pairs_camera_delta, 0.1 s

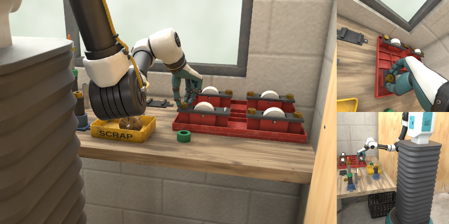R 50 -35 1053, -1 94 33, 66 -24 71, 30, tips 15 24 124, 24 69 125, 6 69 125, -10 41 63, -22 40 57. Base. Camera 406, 1 -94 -34

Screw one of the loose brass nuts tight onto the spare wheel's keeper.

position x=+0 y=+0 z=+0 rotation rx=+0.4 ry=-27.6 rz=-9.2 thumb thumb_x=-1 thumb_y=+0 thumb_z=+0 index index_x=+0 index_y=+0 index_z=+0 middle middle_x=+0 middle_y=+0 middle_z=+0 ring ring_x=+0 ring_y=+0 ring_z=+2 little little_x=+0 little_y=+0 little_z=+2 | base forward=+0 left=+0 turn_left=+0.0
